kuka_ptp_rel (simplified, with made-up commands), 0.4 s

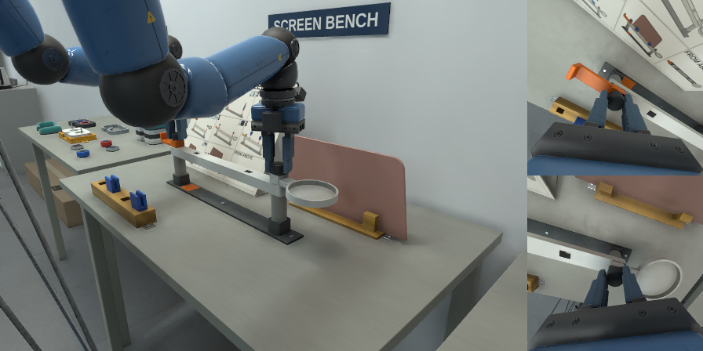R joints -7 9 94 0 -103 170, 486 -168 154, 0 0 -100, 29 -96 0, 28. L joints 3 20 78 0 -98 -170, 558 235 152, 0 -1 -100, 22 -98 1, 28. Torso joints 832. Base. Camera -95 -592 387, 74 59 -33, 62 -79 -2

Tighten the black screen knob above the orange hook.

R: GRIP(42.8)
L: GRIP(42.9)
